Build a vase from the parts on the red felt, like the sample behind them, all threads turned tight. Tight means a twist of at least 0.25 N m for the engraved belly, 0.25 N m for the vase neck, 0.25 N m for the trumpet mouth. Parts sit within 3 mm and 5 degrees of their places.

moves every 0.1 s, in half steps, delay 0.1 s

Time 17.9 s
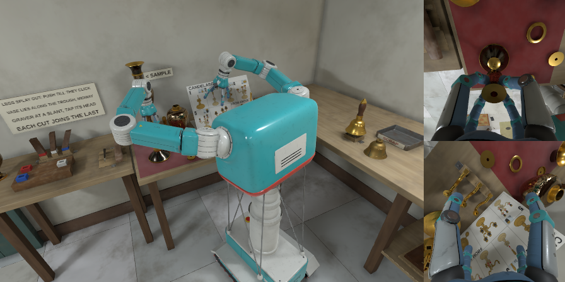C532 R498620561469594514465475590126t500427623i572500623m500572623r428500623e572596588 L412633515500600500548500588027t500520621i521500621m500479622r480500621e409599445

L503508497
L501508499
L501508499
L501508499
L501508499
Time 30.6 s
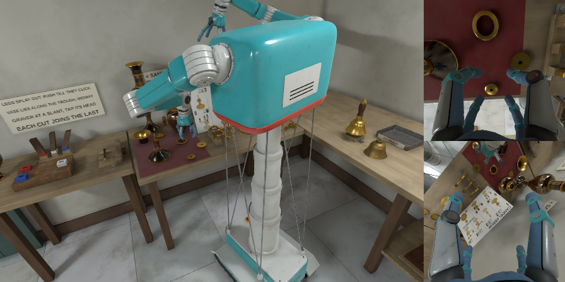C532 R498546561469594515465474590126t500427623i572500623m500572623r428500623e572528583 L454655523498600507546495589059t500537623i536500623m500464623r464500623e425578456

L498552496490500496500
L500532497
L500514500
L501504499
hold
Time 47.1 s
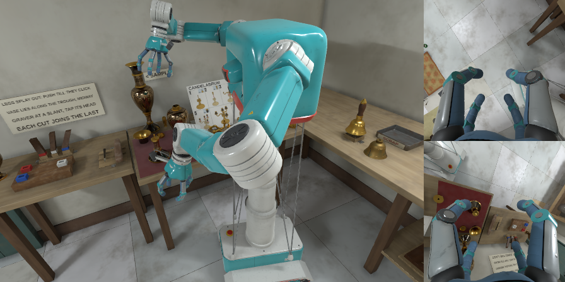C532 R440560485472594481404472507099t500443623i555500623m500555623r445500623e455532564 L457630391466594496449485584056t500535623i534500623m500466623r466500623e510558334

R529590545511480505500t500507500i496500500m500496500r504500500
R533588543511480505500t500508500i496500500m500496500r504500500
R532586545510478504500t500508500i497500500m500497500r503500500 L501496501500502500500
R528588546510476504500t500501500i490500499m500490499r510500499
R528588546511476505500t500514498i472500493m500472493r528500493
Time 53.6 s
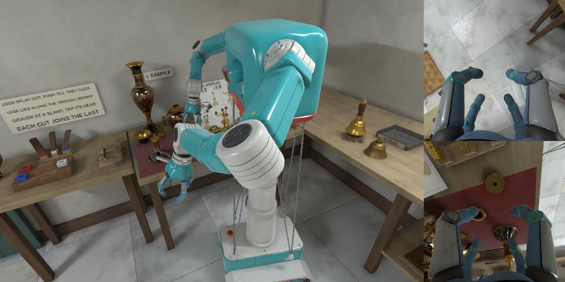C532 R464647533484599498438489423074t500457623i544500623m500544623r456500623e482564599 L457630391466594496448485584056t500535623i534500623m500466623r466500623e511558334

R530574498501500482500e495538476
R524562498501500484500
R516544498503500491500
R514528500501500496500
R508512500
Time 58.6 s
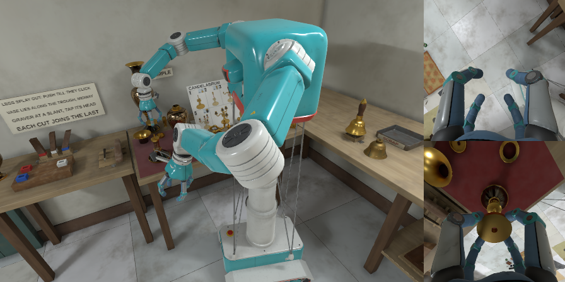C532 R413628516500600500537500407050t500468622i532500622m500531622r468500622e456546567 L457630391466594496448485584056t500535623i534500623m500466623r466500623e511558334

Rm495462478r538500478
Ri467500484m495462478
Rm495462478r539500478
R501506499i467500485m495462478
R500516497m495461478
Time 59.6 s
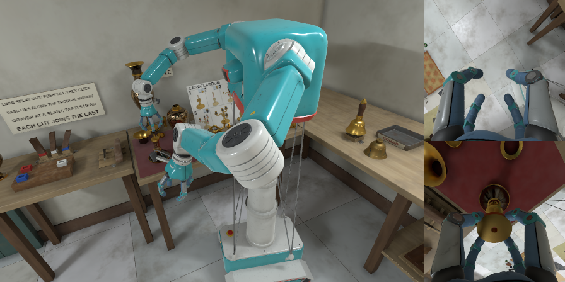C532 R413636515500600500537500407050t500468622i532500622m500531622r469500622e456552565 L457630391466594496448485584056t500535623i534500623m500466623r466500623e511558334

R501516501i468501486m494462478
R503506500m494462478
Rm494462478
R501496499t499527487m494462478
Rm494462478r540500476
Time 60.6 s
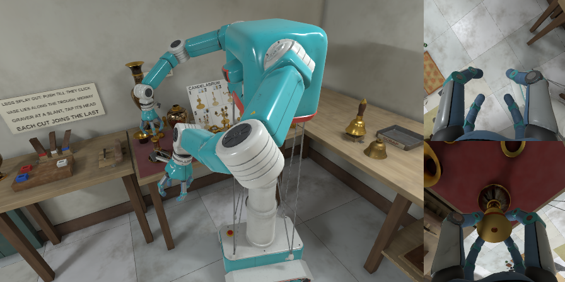C532 R413641515500600500537500407050t500468622i532500622m500531622r469500622e456555564 L457630391466594496448485584056t500535623i534500623m500466623r466500623e511558334

R500508500i469501487m493462478r540501476
R500508500m493462478
R503510500t499527488i470501487m493462478
R503508500i470501487m493462478r539501477
R503508500i470501487m493462478
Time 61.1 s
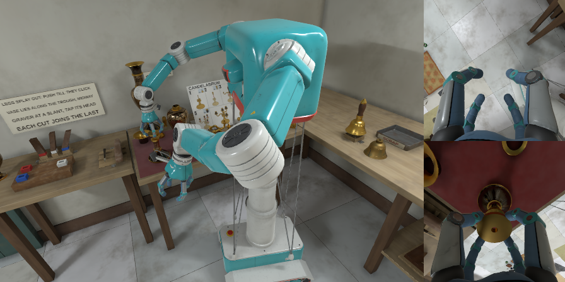C532 R413644514500600500537500407050t500468622i533500622m500531622r469500622e456557562 L457630391466594496448485584056t500535623i534500623m500466623r466500623e511558334

R503508500t499527488i470501487m493462478
R501508501t499527488m493462479
R501508501t499527488i470501488m493462478
R503508500t499527488i470501488m493462478
R503508500t499527488i471501488m493462478e496502490
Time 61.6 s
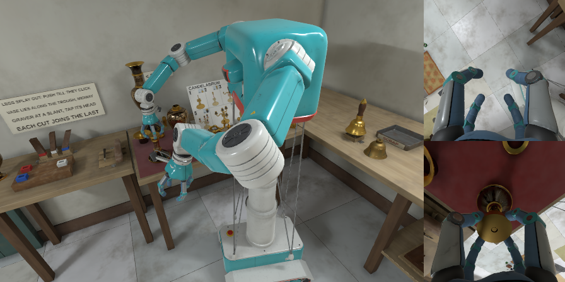C532 R413647515500600500537500407050t500468622i533500622m500531622r469500622e456559562 L457630391466594496448485584056t500535623i534500623m500466623r466500623e511558334

R500508500t499527488i471501488m492462478r539501477
R500506500t499527488i471501488m492462478r539501477
Rt499527488i471501488m492462478r539501477
R503500500t499527488i471501488m492462478r539501477
Rt499527488i472501488m492462478r539501477
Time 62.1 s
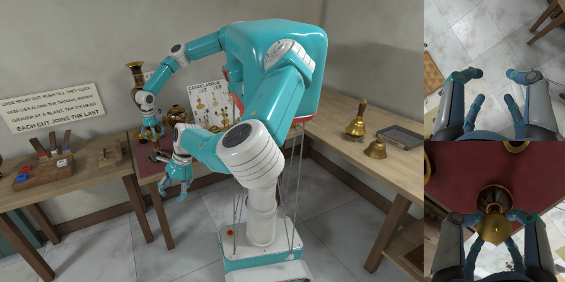C532 R413649515500600500537500407050t500468622i533500622m500531622r469500622e456559560 L457630391466594496448485584056t500535623i534500623m500466623r466500623e511558334

Rt499527488i472501488m492462478r539501477
Rt500516494i483500495m496476490r524500490
R503498500t500501500i498500500m499497500r503500500
R503496500t500499500i501500500m500501500r499500500
Rt500498500i502500500m500502500r498500500
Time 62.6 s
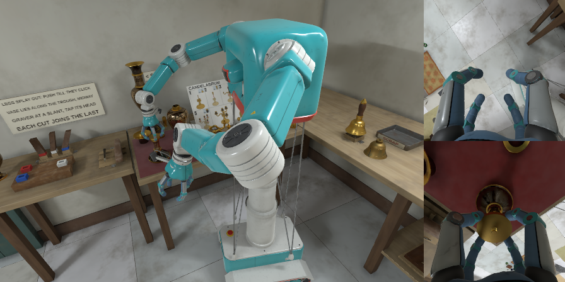C532 R413649514500600500537500407052t500467622i533500622m500532622r468500622e456559560 L457630391466594496448485584056t500535623i534500623m500466623r466500623e511558334

R501494501t500497500i503500500m500503500r498500500
R501492501t500494500i506500500m500506500r494500500
R500486500t500494501i506500501m500507501r493500501
R500482500
R502476504
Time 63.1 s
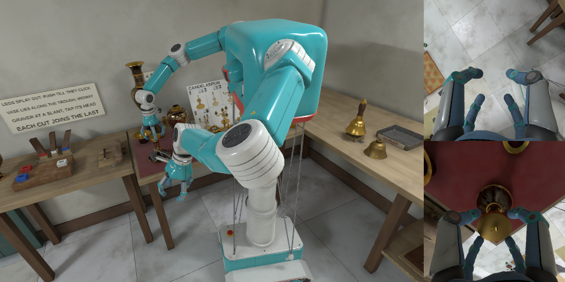C532 R413648515500600500537500407064t500461623i539500622m500538622r462500623e456558561 L457630391466594496448485584056t500535623i534500623m500466623r466500623e511558334

R500470514500498500500
R499464533500490503500i501500500
R498458554500480511500
R497454572502468521500
R498452586503456531500
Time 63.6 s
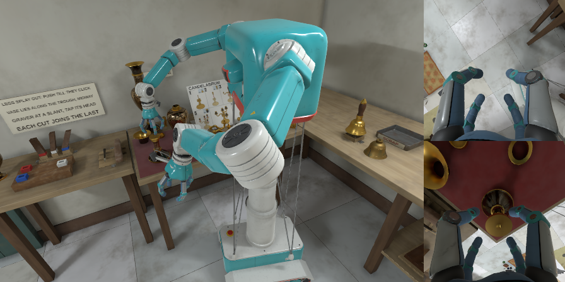C532 R412640521496600500544501410069t500459623i541500623m500541623r459500623e458552569 L457630391466594496448485584056t500535623i534500623m500466623r466500623e511558334

R501454592509450534500
R506456592516446532500e548448580
R513460593522442526500e551452571
R522466593526440511500e549456558 Le500500500
R533474593525440494500e546458547
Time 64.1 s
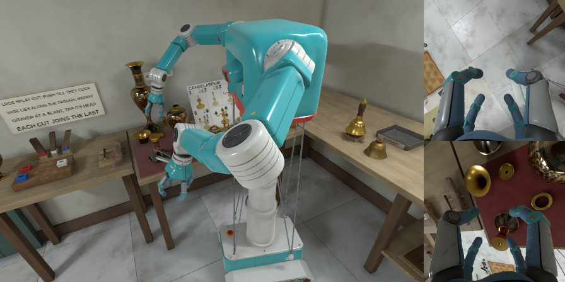C532 R412628545469595501577526442069t500459623i541500623m500541623r459500623e470539592 L457630391466594496448485584056t500535623i534500623m500466623r466500623e511558334

R546482588521442478500e542462537
R553488584516442469500
R561494581508444463500
R562500574502452466500
R558506564498462473500
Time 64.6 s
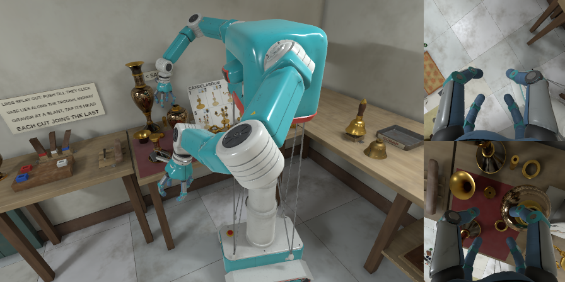C532 R425624569486599503599514494069t500459623i542500623m500541623r459500623e481530602 L457630391466594496448485584056t500535623i534500623m500466623r466500623e511558334

R543510547498472482500
R527512529498482490500
R514512517500490497500
R506508508
hold
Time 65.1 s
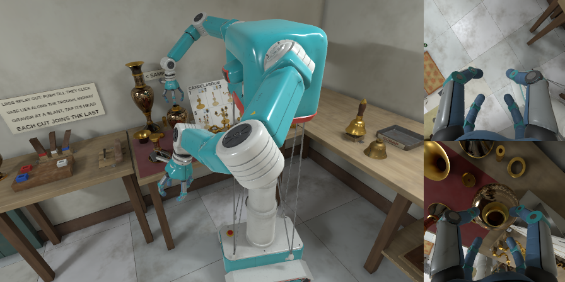C532 R435627580500600500599500517069t500459623i542500623m500541623r459500623e487530606 L457630391466594496448485584056t500535623i534500623m500466623r466500623e511558334

hold
hold
hold
R503510497t500503500i497500500m500497500r503500500
R504526496t500505499i493500499m500493499r507500499
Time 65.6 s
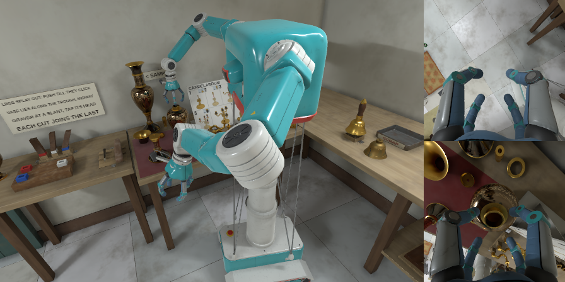C532 R435628581500600500598500517069t500459623i542500623m500541623r459500623e487530606 L457630391466594496448485584056t500535623i534500623m500466623r466500623e511558334

R503536497t500517496i476500494m500477494r524500494
R501538499t500504499i494500499m500494499r506500499
R501532499t500498501i503500501m500503501r497500501
R503522500i510500503m500510503
Ri507500502r493500502
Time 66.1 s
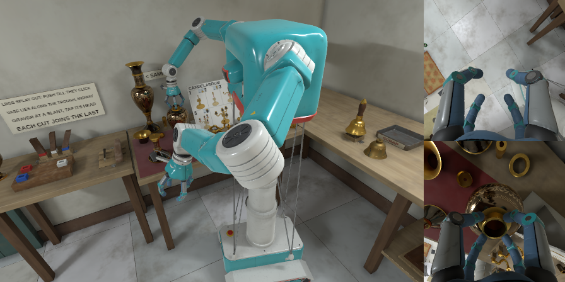C532 R436637580500600500598500517050t500467622i531500622m500530621r470500622e484535605 L457630391466594496448485584056t500535623i534500623m500466623r466500623e511558334

R501500501i503500501
R501500501
hold
hold
Rt500504500i496500500m500496500r505500500
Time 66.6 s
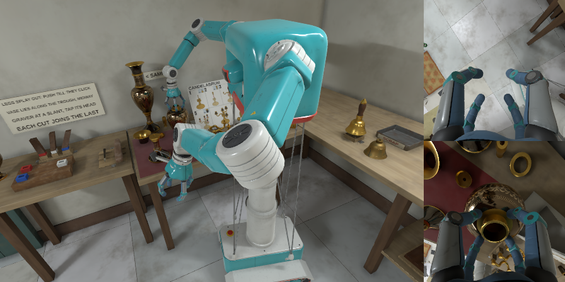C532 R436638580500600500598500517060t500463623i536500623m500536623r463500624e484536605 L457630391466594496448485584056t500535623i534500623m500466623r466500623e511558334

Rt500512500i488500500m500488500r513500500
Rt500512500
Rt500511500i487500500m500487500r514500499
Rt500500499i492500499m500493499r509500498
Rt500499499i498500499m500494499r509500498
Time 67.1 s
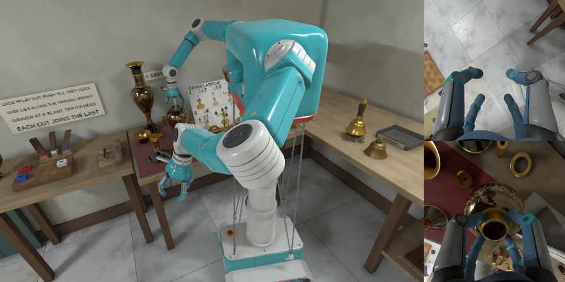C532 R436638580499600500598501517042t500472624i529500624m500528624r469500625e484536605 L457630391466594496448485584056t500535623i534500623m500466623r466500623e511558334

Rm500499500
Rr508500499
Rm500499500
Rt500513495i479500492m500480491r521500491
Rt500526488i461500479m500464478r536500478
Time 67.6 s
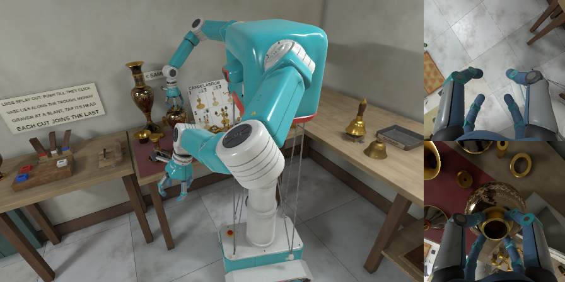C532 R435638580499600500598501517042t500471623i531500624m500526624r472500624e484536605 L457630391466594496448485584056t500535623i534500623m500466623r466500623e511558334

Rt500534479i452500465m500456464r542500466
R504498498m500458465r539500469
R501482499i454500466m500458466r538500470
R498460496r538500471e504476501
R491432478
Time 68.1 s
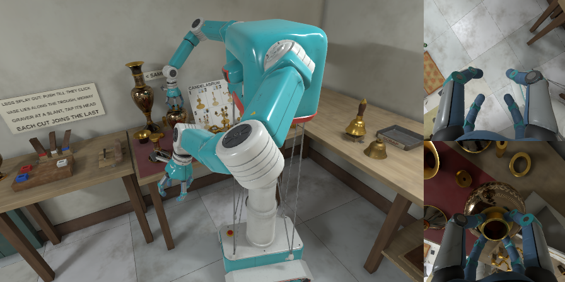C532 R436638580500600500598500517036t500473622i529500623m500523622r479500621e484536605 L457630391466594496448485584056t500535623i534500623m500466623r466500623e511558334

R488414455
R482414438
R476420424
R470428413
R470434407e457478458
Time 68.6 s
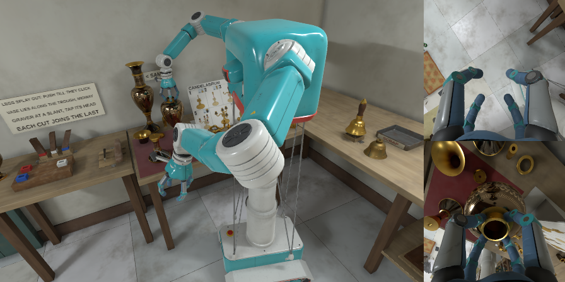C532 R431619567500600500598500517036t500473622i529500623m500523622r479500621e483528603 L457630391466594496448485584056t500535623i534500623m500466623r466500623e511558334

R470440404
R470444404500502500500
R468444403
R468446403
R468450403m501458467r537499472e455488434
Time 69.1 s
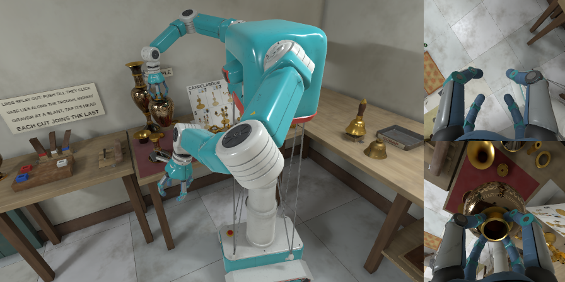C532 R422604542500600500599500517036t500473622i529500623m500523622r479500621e470524590 L457630391466594496448485584056t500535623i534500623m500466623r466500623e511558334

R470454402m501458467e456486427
R474464411m501458467e462492430
R479478427m501458467r537499472e469500437
R486496451499502501500t500533479m502458467r537499472e479504455
R494508475m502458467r537499472
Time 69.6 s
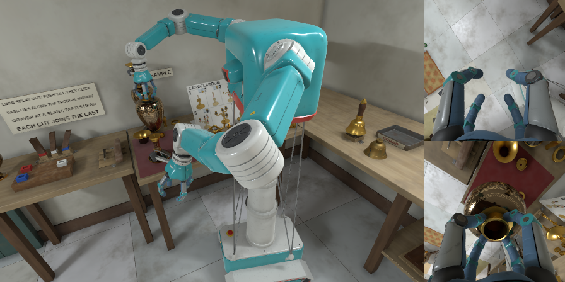C532 R414595518500600500599500517036t500473622i529500623m500523622r479500621e459522571 L457630391466594496448485584056t500535623i534500623m500466623r466500623e511558334

R498508493m502458466r537499472
R501500499i454499465m502458466r537499472
R503496500i454499465m502458466r537499472
Ri454499465m502458466r537499472
Ri454499465m502458466r537499472
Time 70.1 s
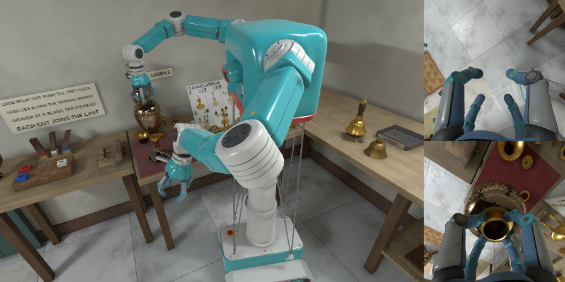C532 R413598514500600500599500516036t500473622i529500623m500523622r479500621e457523568 L457630391466594496448485584056t500535623i534500623m500466623r466500623e511558334

Ri454499465m502458466r537499472
R503494500i454499465m502458466r537499472
R504498498i454499465m502458466r537499472
R504502498i454499465m502458467r537499473
R504504498i454499465m502458467r537499473
R504504498i454499465m502458467r537499473
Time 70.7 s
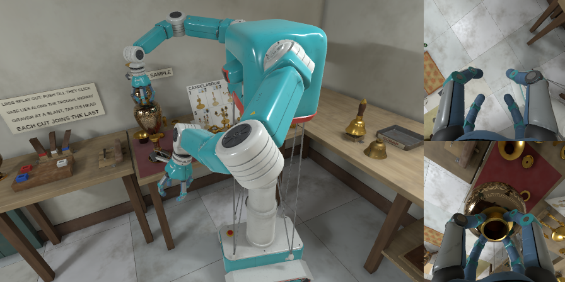C532 R413599514500600500599500516036t500473622i529500623m500523622r479500621e457524568 L457630391466594496448485584056t500535623i534500623m500466623r466500623e511558334

R506504497i454499465m503458467r537499473
R506504497i454499465m503458467r537499473
R503506500i454499465m503458467r537499473
R501506501i454499465m503458467r537499474
R503504500i454499465m503458467r537499474
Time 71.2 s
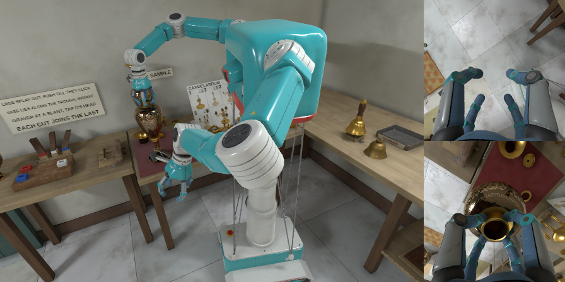C532 R413602514500600500599500516036t500473622i529500623m500523622r479500621e457525568 L457630391466594496448485584056t500535623i534500623m500466623r466500623e511558334

R503504500500500500500i454499465m503458467r537499474
R503508500i454499465m503458467r537499474
R503494500i454499466m503458467r537499474
Ri454499466m503458467r537499474
R501494501i453499465m503458467r537499474
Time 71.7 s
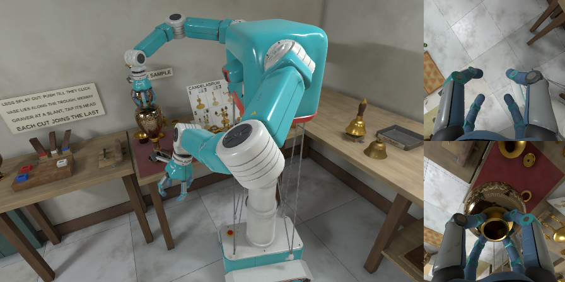C532 R414602514500600500599500516036t500473622i529500623m500523622r479500622e457526568 L457630391466594496448485584056t500535623i534500623m500466623r466500623e511558334

Ri453499465m503459467r536499474
Ri453499464m503459467r536499474
Ri453499464m503459467r536499474
Ri453499464m503459467r536499474
R503496500i453499464m503459467r536499474
R503500500i453499464m503459467r536499474
Ri454499465m503459467r536499474
Ri454499465m503459467r536499474
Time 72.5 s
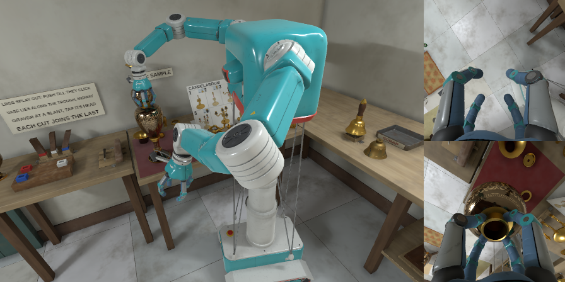C532 R414603514500600500599500516036t500473622i529500623m500523622r479500622e457526568 L457630391466594496448485584056t500535623i534500623m500466623r466500623e511558334

Ri454499465m503459467r536499474
Ri454499465m503459467r536499474
Ri454499465m503459467r536499474
R500498503i454499466m503459468r536499475
R499498504i454499465m503459467r536498475
R499498507i453499464m503459468r536498475
Rt500533478i453499463m504459467r536498475
R500498503i453499463m504459467r536498475
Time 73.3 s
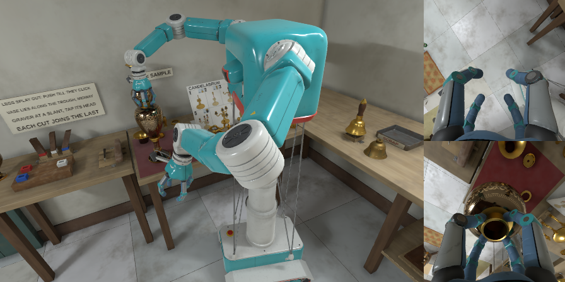C532 R413603514500600500599500516036t500473622i529500623m500523622r479500622e457526568 L457630391466594496448485584056t500535623i534500623m500466623r466500623e511558334

Ri454499465m504459467r536498475
Ri454499466m504459468r536498475
Ri454499465m504459467r536498475
Ri454499465m504459467r536498475
R501496501i454499465m504459467r536498475
R501498499i454499465m504459467r536498475
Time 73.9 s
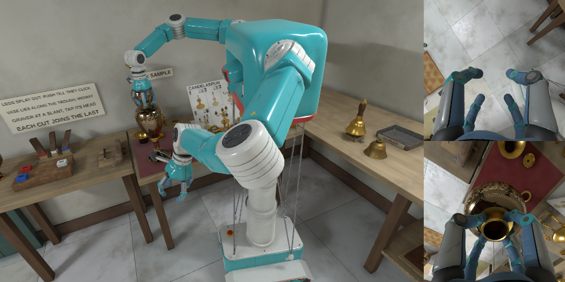C532 R413603514500600500599500516036t500473622i529500623m500523622r479500622e457526568 L457630391466594496448485584056t500535623i534500623m500466623r466500623e511558334

R501498499i454499465m504459467r536498475
R503498500i454499466m504459468r536498476
Ri454499466m504459468r535498476
Ri454499466m504459468r535498476
Ri454499466m504459468r535498476
Ri454499466m504459468r535498476
R501498499499504499500i454499466m504459468r535498476
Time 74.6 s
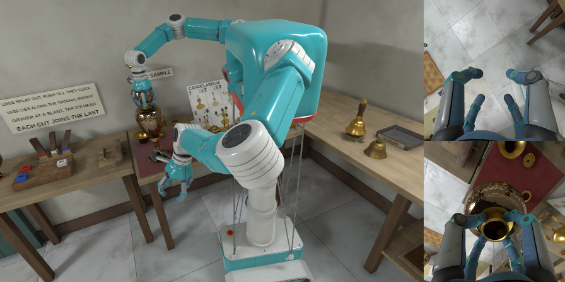C532 R414603514500600500599500516036t500473622i529500623m500523622r479500622e457526568 L457630391466594496448485584056t500535623i534500623m500466623r466500623e511558334

R501498499499526499500i454499466m504459468r535498476
R501500499500554500500i454499466m504459468r535498476
R499500499499582501500i454499465m504459467r535498476e497494492
R499500499499602501500i454499465m504459467r535498476
R499500499497610500500i454499465m504459467r535498476
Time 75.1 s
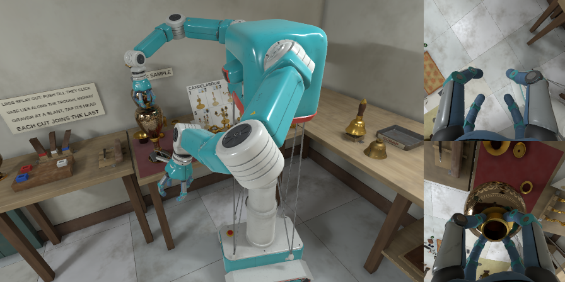C532 R413603514500600501598500479036t500473622i529500623m500523622r479500622e456526567 L457630391466594496448485584056t500535623i534500623m500466623r466500623e511558334

R497500500497610500500i454498466m504459468r535498476e498492493
R499500501497612500500i454498466m504459468r535498476
R499500501499610501500i454498466m504459468r535498477
R499500501500612500500i454498466m504459468r535498477e498490490
R499500501500612500500i454498466m504459468r535498477
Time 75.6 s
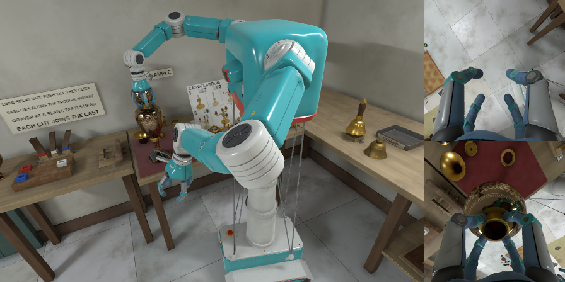C532 R412603514500600500533500406036t500473622i529500622m500523622r479500622e456524566 L457630391466594496448485584056t500535623i534500623m500466623r466500623e511558334

R501500501499610501500i454498466m504459468r535498476e500488494
R501500501499610501500i454498466m504459468r535498477
R501500501499612501500i454498466m504459468r535498477e500490494
R501500501499610501500i454498466m504459468r535498477
R504500501499610501500i454498466m504459468r535498477e501484493
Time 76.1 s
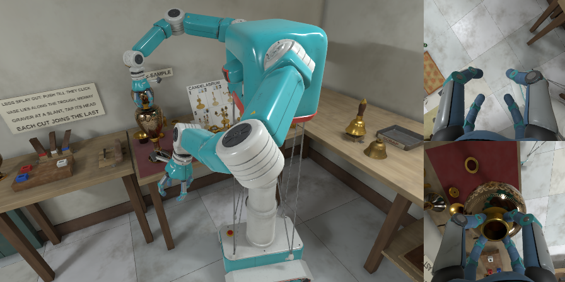C532 R412603515501600500436501424036t500473622i529500622m500523622r479500622e456521564 L457630391466594496448485584056t500535623i534500623m500466623r466500623e511558334

R504500501500610500500i454498466m505459468r535498477
R503500500500610500500i454498466m505459468r535498477e501482487
R506500500500610500500i454498466m505459468r535498477
R504500498501612501500i454498466m505459468r535498477
R506500497500612500500t501533478i454498466m505459468r535498477e501482484
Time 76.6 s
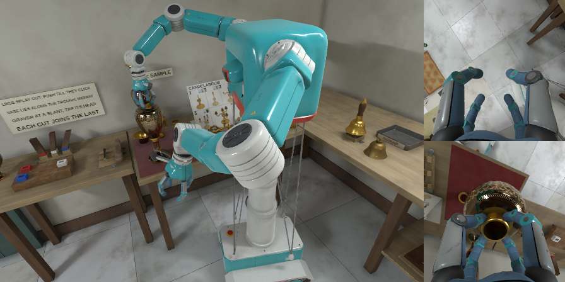C532 R413603516501600500401501515036t500473622i529500622m500523622r479500622e457516562 L457630391466594496448485584056t500535623i534500623m500466623r466500623e511558334

R506500497499612501500t501533478i454498466m505459468r535498477
R506500497500610500500t501533478i454498466m505459468r535498477
R504500496500610500500t501533478i454498466m505459468r534498477e500482477
R506500494500610500500t501533478i454498466m505459468r534498477
R506500494500610500500t501533478i454498466m505459468r534498477e499482472
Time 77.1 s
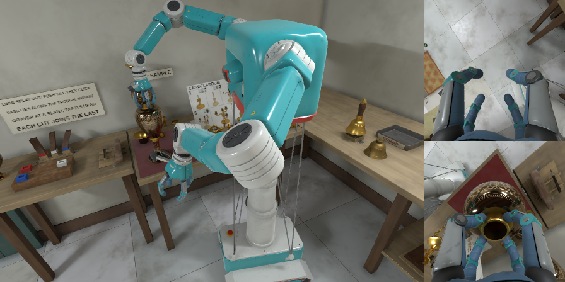C532 R414603516500600500463500593036t500474622i529500622m500523622r478500622e458511558 L457630391466594496448485584056t500535623i534500623m500466623r466500623e511558334

R504500493499604499500t501533478i454498466m505459468r534498477e499484472
R503494494500566500500t501533478i454498465m505459468r534498477e501486482
R503488497500522500500t501533478i454498466m505459468r534498477
Rt501533478i454498465m505459468r534498477
R503488497t501533478i454498465m505459468r534498477
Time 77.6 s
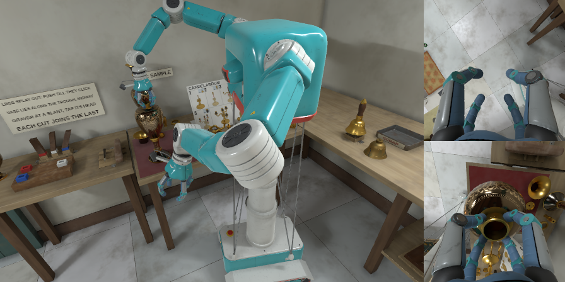C532 R414603515500600500531500595036t500474622i529500623m500523622r479500622e458507554 L457630391466594496448485584056t500535623i534500623m500466623r466500623e511558334

Rt501533478i454498465m505459468r534498477
Rt501533478i454498465m505459468r534498477
R503492500t501533478i454498466m505459468r534498478
Rt501533478i454498466m505459468r534498478
Rt501533478i454498466m505459468r534498478
Rt501533478i454498465m505459468r534498478
R503494500t501533478i454498465m505459468r534498478
Rt501533478i454498465m505459468r534498478
Rt501533478i454498465m505459468r534498478
Rt501533478i454498465m505459468r534498478
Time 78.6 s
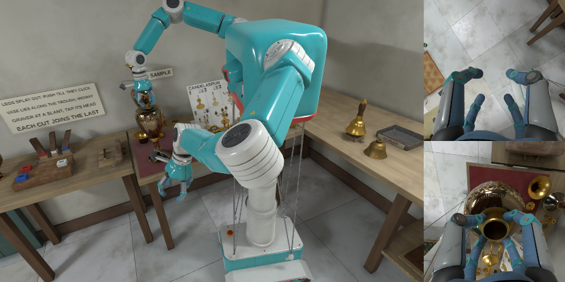C532 R414603515500600500531500595036t500474622i529500623m500523622r479500622e458507554 L457630391466594496448485584056t500535623i534500623m500466623r466500623e511558334

Rt501532480i456498468m504459469r532498480
R503494500500498500500t500517492i475499489m502478489r517499492
R503492497500496500500t500499500i499500500m500499500r501500500
R503492497500492500500t500498500i501500500m500501500r499500500
R503492497500486500500t500498500i502500500m500502500r498500500
R501494499500470500500t500497500i502500500m500502500r497500500
R501498501500450500500t500498500m500501499
